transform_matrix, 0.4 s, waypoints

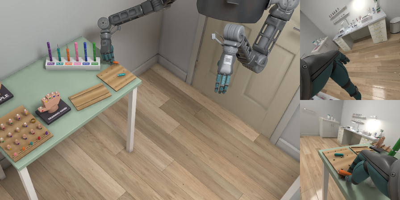R 108 -588 784, 16 35 -92, 99 -1 17, 2, tips 15 32 125, 16 56 126, 6 43 74, -10 40 65. L 460 -3 1137, 0 0 -100, -100 0 0, 96, tips 15 12 123, 21 -106 124, 4 -106 125, -13 -107 122. Base. Camera 1638 -170 2301, -65 -7 -76, -19 98 7
right matrix: -0.052 0.985 0.162 0.108 0.937 -0.008 0.349 -0.588 0.345 0.170 -0.923 0.784; gripper: 0.002; thumb: 0.015 0.032 0.125; index: 0.016 0.056 0.126; middle: 0.006 0.043 0.074; ring: -0.010 0.040 0.065
left matrix: 0.000 -1.000 0.000 0.460 -1.000 0.000 0.000 -0.003 0.000 0.000 -1.000 1.137; gripper: 0.096; thumb: 0.015 0.012 0.123; index: 0.021 -0.106 0.124; middle: 0.004 -0.106 0.125; ring: -0.013 -0.107 0.122
base: 0.000 0.000 0.000

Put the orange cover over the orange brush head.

right matrix: -0.055 0.985 0.164 0.108 0.940 -0.004 0.341 -0.588 0.337 0.173 -0.926 0.798; gripper: 0.001; thumb: 0.017 0.051 0.118; index: 0.019 0.039 0.119; middle: 0.007 0.043 0.069; ring: -0.010 0.040 0.060
left matrix: 0.000 -1.000 0.000 0.459 -1.000 0.000 0.001 -0.003 -0.001 0.000 -1.000 1.137
